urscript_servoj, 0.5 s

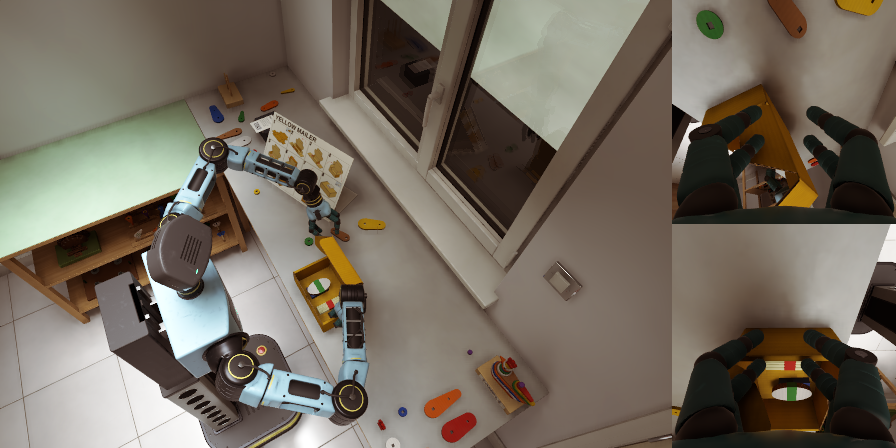R joints 69 43 -84 106 76 -80 -119, 440 -121 837, 0 12 -99, -100 -1 0, 40, tips 19 -29 131, 19 28 131, -19 27 131, -19 -29 131. L joints 106 50 -116 98 -70 54 17, 523 161 932, 15 -38 -91, 90 -32 28, 46, tips 18 31 131, 19 -31 131, -19 -30 131, -19 31 131. Torso joints 673. Base. Camera 150 -582 2197, 27 49 -83, 88 -48 0
servoj([1.2005, 0.7549, -1.4640, 1.8433, 1.3328, -1.3904, -2.0714]) # right
rq_move(163) # right
set_thumb([0.019, -0.029, 0.131]) # right
set_index([0.019, 0.028, 0.131]) # right
set_middle([-0.019, 0.027, 0.131]) # right
set_ring([-0.019, -0.029, 0.131]) # right
servoj([1.8522, 0.8812, -2.0190, 1.7146, -1.2163, 0.9436, 0.2953]) # left
rq_move(151) # left
set_thumb([0.018, 0.031, 0.131]) # left
set_index([0.019, -0.031, 0.131]) # left
set_middle([-0.019, -0.030, 0.131]) # left
set_ring([-0.019, 0.031, 0.131]) # left
set_torso([0.673])
set_base([0.000, 0.000, 0.0000])

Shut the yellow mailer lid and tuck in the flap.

servoj([1.1911, 0.7392, -1.4818, 1.8264, 1.3065, -1.3865, -2.0571]) # right
rq_move(162) # right
set_index([0.019, 0.029, 0.130]) # right
set_middle([-0.019, 0.039, 0.133]) # right
set_ring([-0.019, -0.044, 0.133]) # right
servoj([1.9554, 0.9535, -2.1313, 2.1096, -1.7118, 0.7586, 0.8073]) # left
set_middle([-0.019, -0.031, 0.131]) # left
set_ring([-0.019, 0.031, 0.132]) # left
set_base([0.000, 0.000, 0.0001])
